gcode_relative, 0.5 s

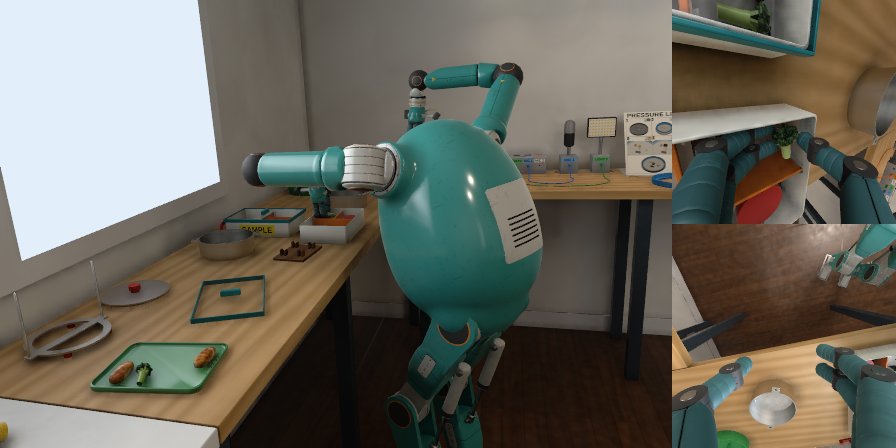R 398 -388 244, 8 3 -100, -34 94 0, 70, tips 0 -44 146, 12 43 147, -12 43 147. L 552 -74 52, 26 -48 -83, 41 -73 55, 23, tips 0 23 146, 12 -19 146, -12 -15 147. Base. Camera -839 1177 507, 71 -66 -26, -69 -72 -7

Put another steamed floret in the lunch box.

T1 G91 G1 X0.0 Y0.0 Z0.0 A0.0 B0.0 C0.0 S69.8
T2 G91 G1 X0.2 Y-0.4 Z-1.0 A0.0 B0.0 C0.0 S27.4
T2 M100 (thumb) 0.0 4.5 0.7
T2 M100 (index) 0.0 -3.3 0.2
T2 M100 (middle) 0.0 -6.2 0.4
